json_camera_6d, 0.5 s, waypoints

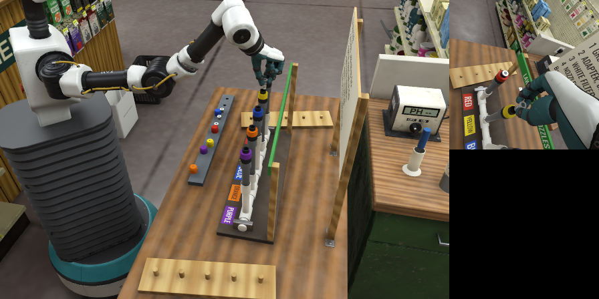R 116 -204 1130, 3 76 65, 80 -41 43, 5, tips 14 38 125, 24 58 126, 6 57 125, -10 41 61, -21 41 55. Base. Camera 906, -3 -76 -65
{"arm": {"position": [0.116, -0.204, 1.130], "rotation": [-0.598, -0.509, 0.619, 0.801, -0.412, 0.435], "gripper": 0.005, "thumb": [0.014, 0.038, 0.125], "index": [0.024, 0.058, 0.126], "middle": [0.006, 0.057, 0.125], "ring": [-0.010, 0.041, 0.061], "little": [-0.021, 0.041, 0.055]}, "base": [0.000, 0.000, 0.000]}

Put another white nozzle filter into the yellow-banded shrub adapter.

{"arm": {"position": [0.112, -0.199, 1.132], "rotation": [-0.601, -0.544, 0.586, 0.797, -0.462, 0.390], "gripper": 0.000, "thumb": [0.016, 0.045, 0.123], "index": [0.023, 0.054, 0.125], "middle": [0.006, 0.055, 0.125], "ring": [-0.010, 0.041, 0.061], "little": [-0.021, 0.041, 0.055]}, "base": [0.000, 0.000, 0.000]}
